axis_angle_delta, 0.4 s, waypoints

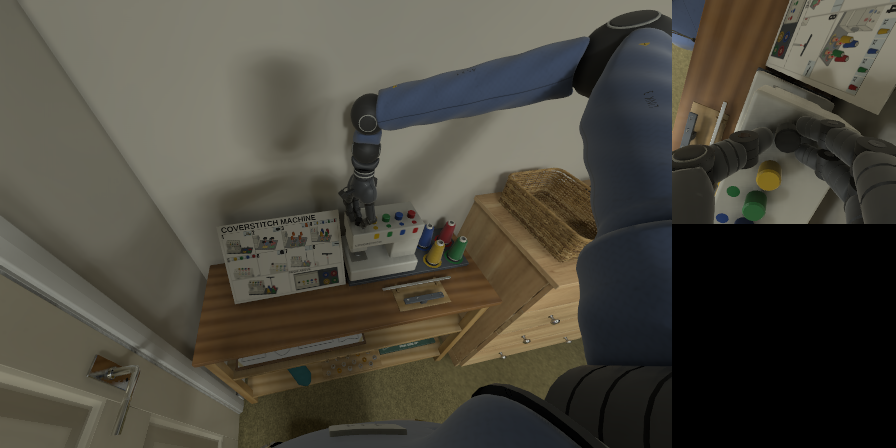R 718 -235 274, 0 0 -100, 95 32 0, 22, tips 0 -22 176, 15 22 178, -15 23 178. Base. Camera 137 -25 877, 68 -15 -71, -22 -98 0

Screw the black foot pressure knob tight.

position: 0.1 -0.1 0.0; rotation: 0.00 -0.01 1.00 44.9; gripper: 2.3; thumb: 0.0 0.0 0.0; index: 0.0 0.0 -0.1; middle: 0.0 0.0 0.0
